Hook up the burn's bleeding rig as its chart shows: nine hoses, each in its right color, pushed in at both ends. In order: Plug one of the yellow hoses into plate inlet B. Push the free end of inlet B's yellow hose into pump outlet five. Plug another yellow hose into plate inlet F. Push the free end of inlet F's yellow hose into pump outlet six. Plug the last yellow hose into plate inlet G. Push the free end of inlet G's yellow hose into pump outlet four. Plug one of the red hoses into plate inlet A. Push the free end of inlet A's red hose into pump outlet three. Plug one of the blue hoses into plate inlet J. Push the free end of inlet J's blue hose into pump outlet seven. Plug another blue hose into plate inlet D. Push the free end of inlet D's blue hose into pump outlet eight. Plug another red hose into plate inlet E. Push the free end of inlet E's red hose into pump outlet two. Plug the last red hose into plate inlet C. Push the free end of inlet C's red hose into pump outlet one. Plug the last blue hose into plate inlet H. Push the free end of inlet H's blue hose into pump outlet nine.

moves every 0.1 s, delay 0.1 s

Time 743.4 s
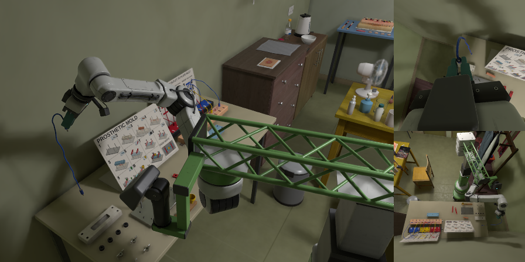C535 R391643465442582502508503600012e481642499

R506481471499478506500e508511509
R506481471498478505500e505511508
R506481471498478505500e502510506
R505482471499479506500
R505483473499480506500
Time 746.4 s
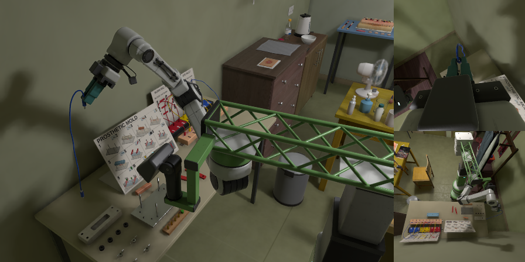C535 R411623471440569459444500583012e487648522

B492454465
B491446462
B491447460
B491447458
B491447457
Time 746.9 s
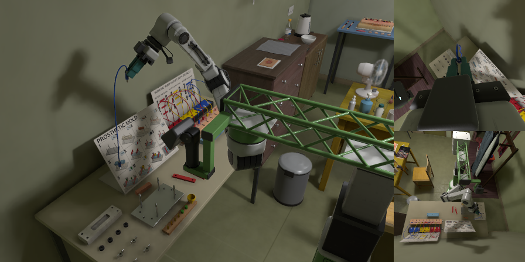C535 R436622517435568467455500589012e522649560

B491447457
B491447458
B491448460
B491451461
B492454463
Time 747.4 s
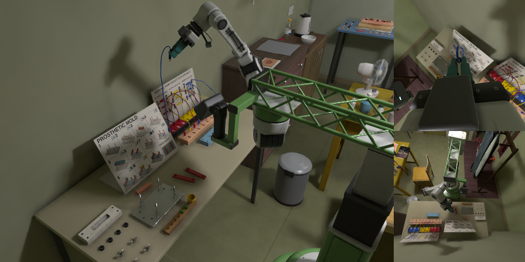C535 R476622571430568479472500596012e565649596

B493456465
B494460469
B494464472
B495469476
B496475480
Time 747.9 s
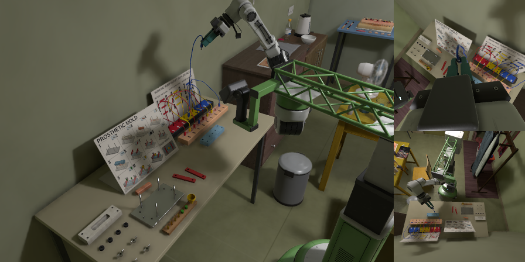C535 R510622605428568488484500599012e602649619

B497480484
B498486489
B499492494
hold
hold
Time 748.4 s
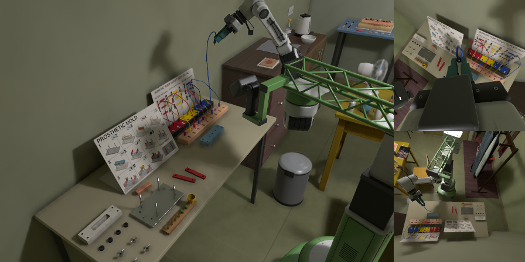C535 R523622616427568491488500599012e619649627

hold
hold
hold
hold
hold
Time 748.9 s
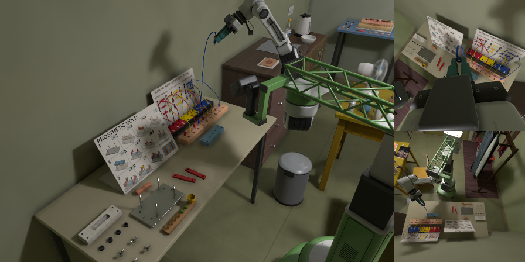C535 R523622615427568492488500599012e619649627

hold
hold
hold
hold
hold
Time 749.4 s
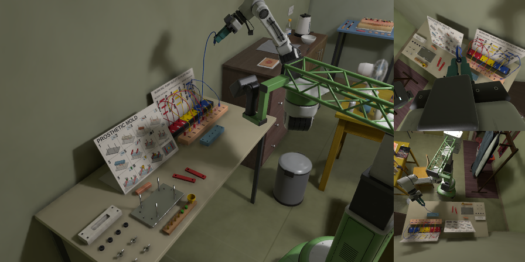C535 R523622615427568491488500599012e619649627

hold
hold
hold
hold
hold
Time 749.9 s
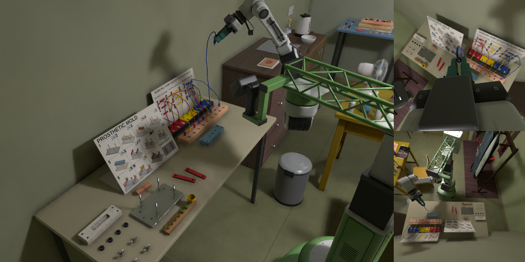C535 R523622615427568491488500599012e619649627

hold
hold
hold
hold
hold
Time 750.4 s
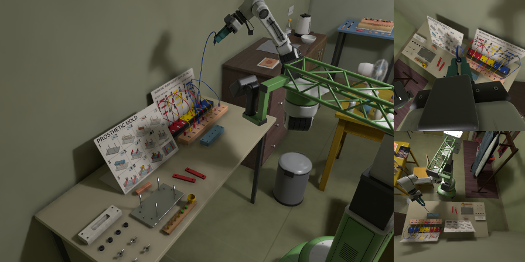C535 R523622615427568491488500599012e619649627

hold
hold
hold
hold
hold
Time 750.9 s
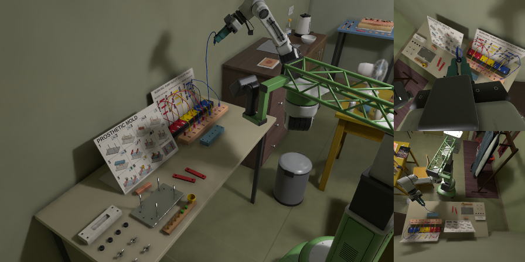C535 R523622615427568491488500599012e619649627

hold
hold
hold
hold
hold
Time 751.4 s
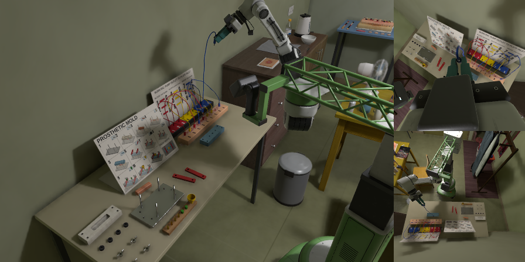C535 R523622615427568491488500599012e619649627

hold
hold
hold
hold
hold
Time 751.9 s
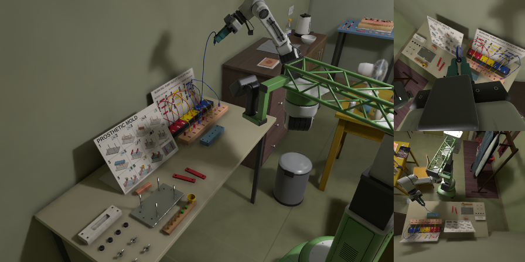C535 R523622615427568491488500599012e619649627

hold
hold
hold
hold
hold
